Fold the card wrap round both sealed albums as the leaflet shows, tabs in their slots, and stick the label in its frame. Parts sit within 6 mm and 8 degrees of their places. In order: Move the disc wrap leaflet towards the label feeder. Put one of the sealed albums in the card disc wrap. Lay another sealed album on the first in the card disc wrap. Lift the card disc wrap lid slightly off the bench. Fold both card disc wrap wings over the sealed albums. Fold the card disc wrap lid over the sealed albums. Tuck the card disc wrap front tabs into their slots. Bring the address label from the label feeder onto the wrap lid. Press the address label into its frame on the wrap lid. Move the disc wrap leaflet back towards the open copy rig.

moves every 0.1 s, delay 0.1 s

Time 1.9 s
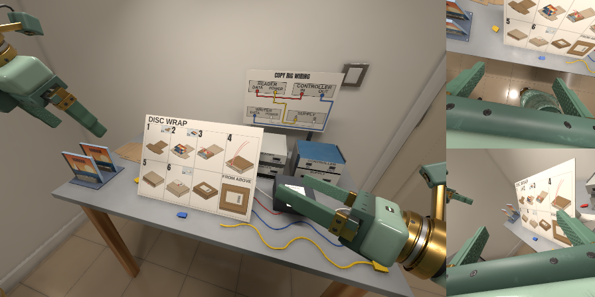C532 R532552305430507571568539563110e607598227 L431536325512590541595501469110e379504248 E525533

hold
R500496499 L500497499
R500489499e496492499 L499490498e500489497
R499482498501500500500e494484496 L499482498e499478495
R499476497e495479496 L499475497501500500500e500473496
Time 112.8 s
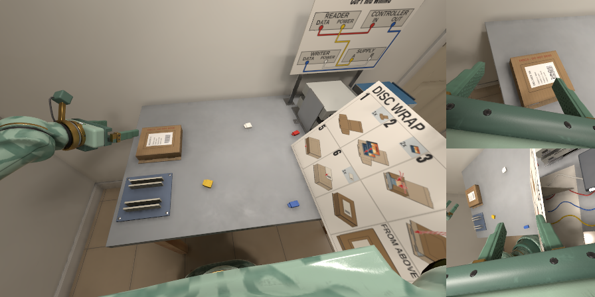C553 R606548311450577538586550511049e639541227 L421599342524564573595500468110e371566239 E491553

hold
R500500499
hold
R499502501500501500491
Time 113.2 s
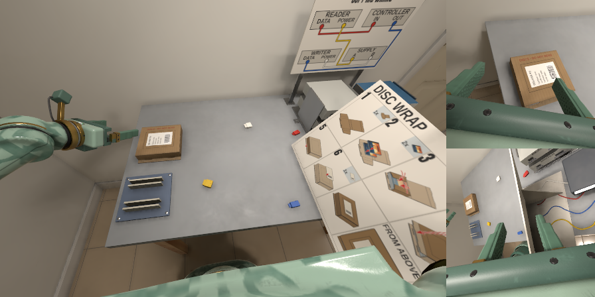C553 R612551309452576544586550509049e637543220 L421599341524564573595500468110e371566239 E491553

R492514505
R484526509500501500488
R482529512
R484526513500500500494
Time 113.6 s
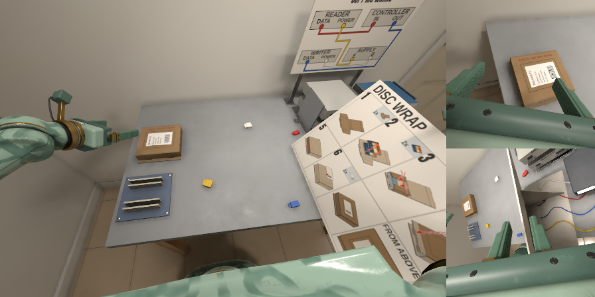C553 R609558312452576545586550508030e637544220 L421599341524564573595500468110e371566239 E491553

R487520511
R490515509
R494508504
hold
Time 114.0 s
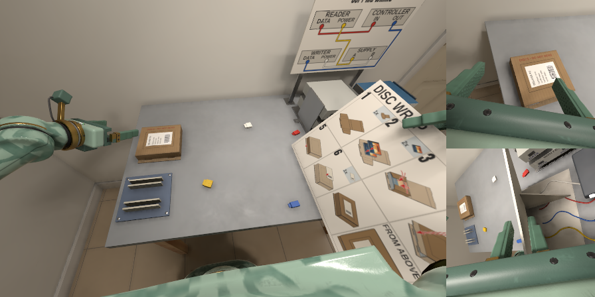C553 R603567317452576545586550508024e638544223 L421599341524564573595500468110e371566239 E491553

hold
R501499500500500500476
hold
R500500500
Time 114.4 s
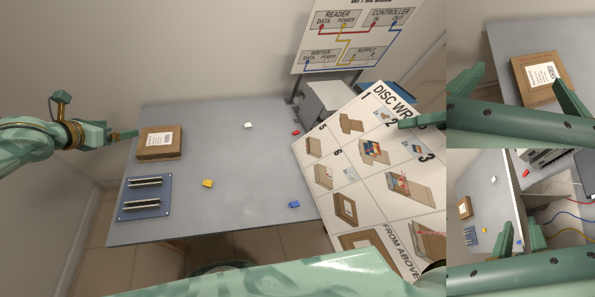C553 R603568317452576545586550507021e638544223 L421599341524564573595500468110e371566239 E491553

hold
R500498499
R500490499
R498483500500499500500
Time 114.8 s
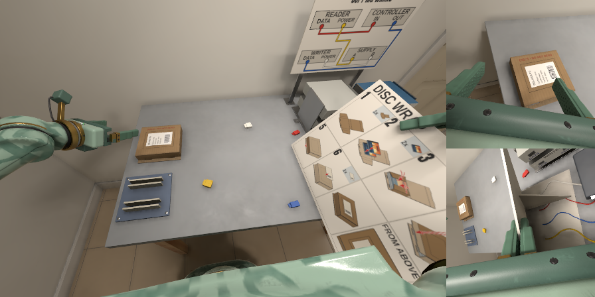C553 R603568317453576545586550508003e638544223 L421599341524564573595500468110e371566239 E491553

R487484500500494501500
R475487499500488501500
R470490499500484500500
R469494499500484501500e503498523
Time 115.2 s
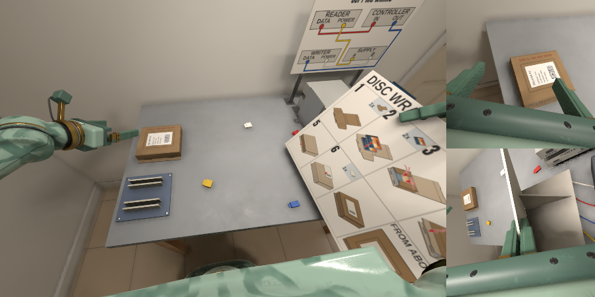C553 R595561317447576538585549519003e639542228 L421599341524564573595500468110e371566239 E491553

R469496500500485501500
R469497501499484501500
R469498503499484500500
R470499505500485500500
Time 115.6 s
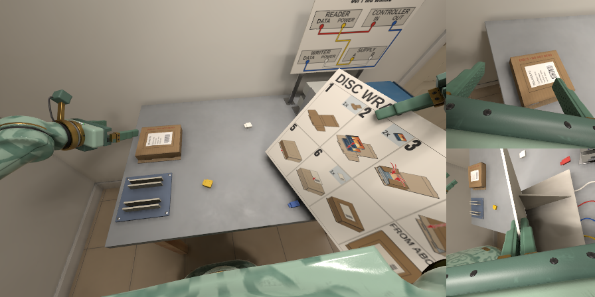C553 R581560318439576524577550539003e640540239 L421599341524564573595500468110e371566239 E491553

R470499506500484501500
R470499506499484501500
R470499508499485500500
R472499510499485500500
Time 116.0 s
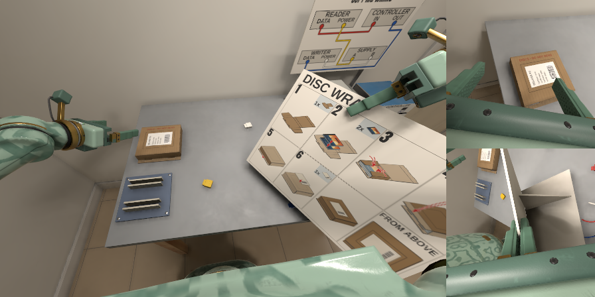C553 R567560321435575508565550557003e639537253 L421599341524564573595500468110e371566239 E491553

R472499510499485500500
R473499510500485500500e486491538
R474499511500484500500e484490536
R475499510500484500500
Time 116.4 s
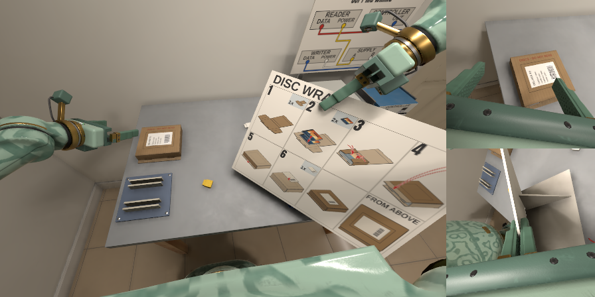C553 R555560326435576492549549572003e634534271 L421599341524564573595500468110e371566239 E491553

R477499509499485500500
R479499509499485501500
R480499509500485501500
R481499508500485500500
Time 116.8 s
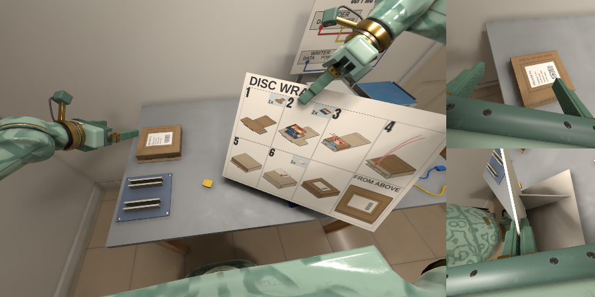C553 R545560330439575476530550581003e624531286 L421600341524564573595500468110e371566239 E491553

R483500505500485500500
R485501504500485500500
R488503502499485500500
R489504501499485500500
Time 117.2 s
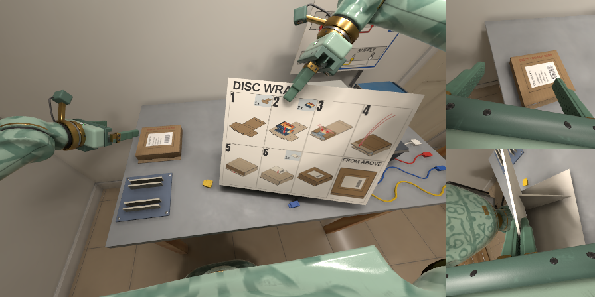C553 R537561333447576462509550586003e614529297 L421599341524564573595500468110e371566239 E491553

R490508500500486500500
R491511500500487500500
R495511499499492499500
R499509499
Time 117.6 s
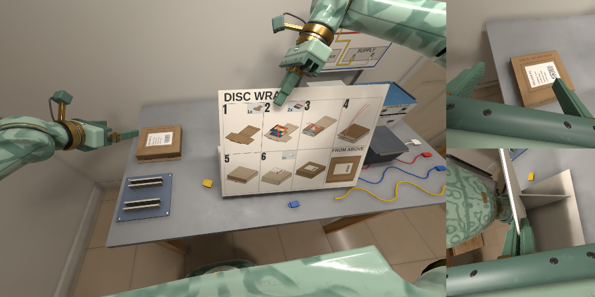C553 R533566333456575452490550586003e605528304 L421599341524564573595500468110e371566239 E491553

R501506499
R501503499
R500501499
hold
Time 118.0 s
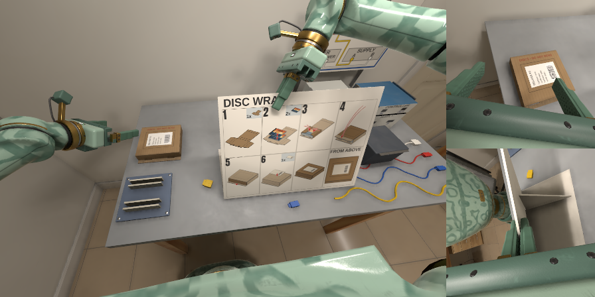C553 R533568333457576452491550586003e604530305 L421599341524564573595500468110e371566239 E491553

R500499499499499501500
hold
R500500499499500501500
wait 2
R500501500
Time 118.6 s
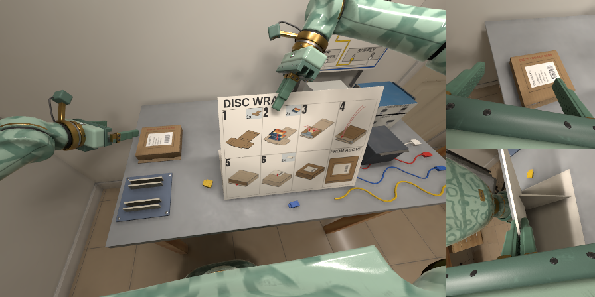C553 R533568333457576451490550586003e604530305 L421599341524564573595500468110e371566239 E491553

R500503500500500501537
hold
R500501499499500501500
R500500499
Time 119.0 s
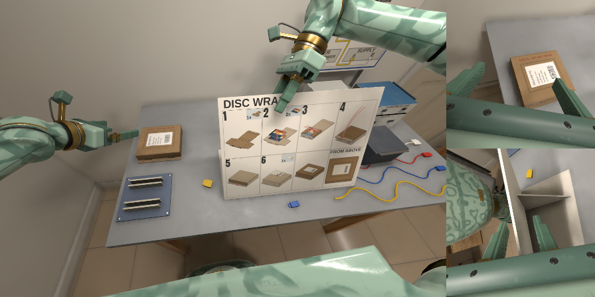C553 R533569333457576451490550586040e604530305 L421600341524564573595500468110e371566239 E491553

R501497501500500500508
R508485509
R516472518500500500507
R519466521
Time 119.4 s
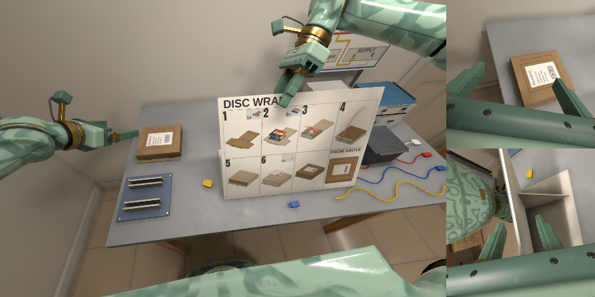C553 R536565336457576451490550586055e604529305 L421599341524564573595500468110e371566239 E491553

R519465519500500500540
R517461503500500500540
R513460488500500500526
R508474488e507486491
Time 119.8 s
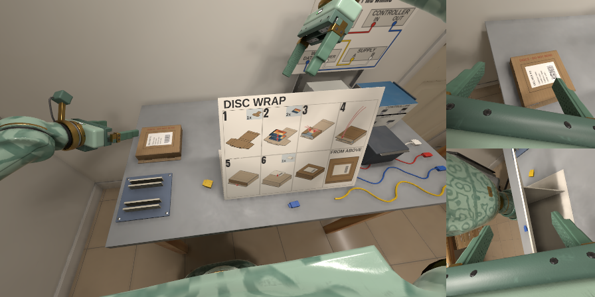C553 R543549340456575451490550586107e601520305 L421600341524564573595500468110e371566238 E491553

R503491495e502492496
hold
hold
hold
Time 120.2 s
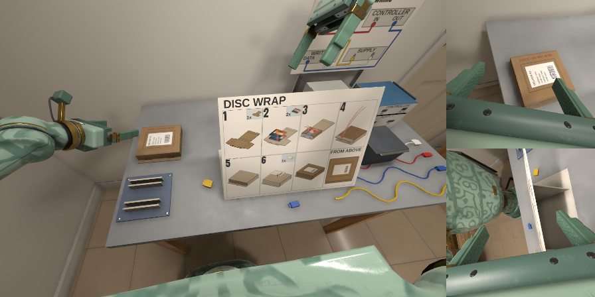C553 R545544338456575451490550586110e603516302 L421599341524564573595500468110e371566238 E491553

hold
hold
hold
hold
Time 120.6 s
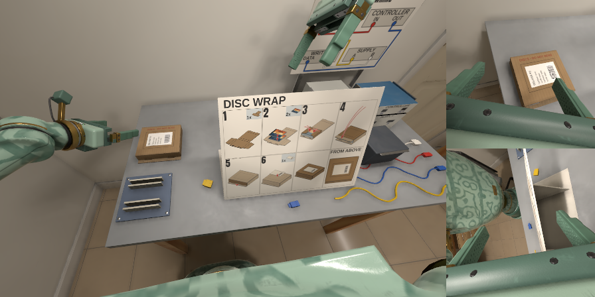C553 R545544338456575451490550586110e603516303 L421599341524564573595500468110e371566239 E491553

hold
hold
hold
hold
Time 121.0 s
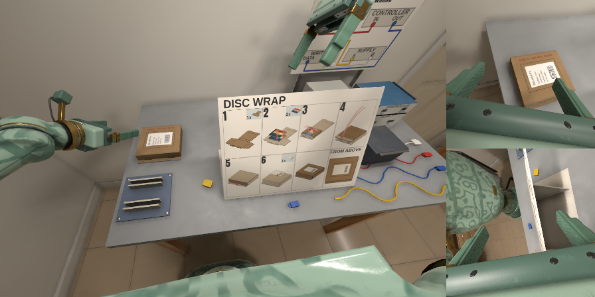C553 R545544338456575451490550586110e603516303 L421599341524564573595500468110e371566239 E491553

done
